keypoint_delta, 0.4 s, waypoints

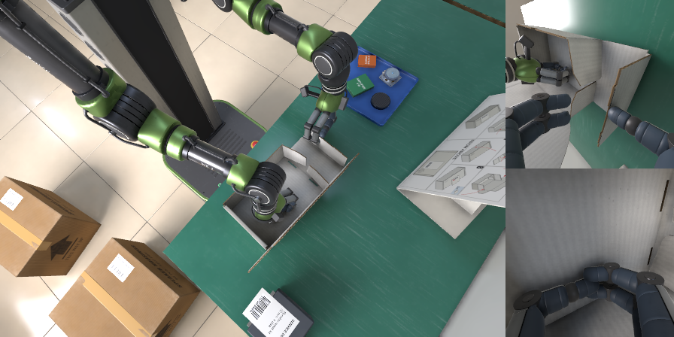R 11 846 169, 42 89 17, 64 -42 64, 0, tips 0 1 123, 12 2 124, -12 0 127. L 98 747 333, -27 71 -65, 52 68 52, 42, tips 0 30 129, 12 -29 131, -12 -29 131. Base. Camera 846, -10 94 32, 99 11 0

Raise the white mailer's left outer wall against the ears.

R497506500497503497503499503t500500500i500498503m500498500 L490536487471474470482448482t500500500i500500500m500500500 B499500500
